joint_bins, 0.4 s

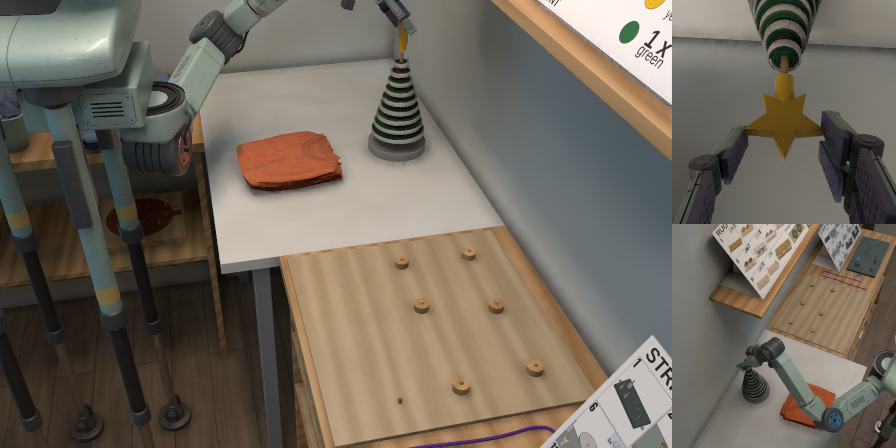R joints -76 99 52 88 97 93 158, 761 302 1130, 61 10 -79, -17 99 0, 59. Torso joints 597. Base. Camera 450 -1233 1728, 8 80 -60, 99 -10 0

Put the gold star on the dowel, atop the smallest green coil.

126 124 130 134 130 125 126 101 128 128 128 128
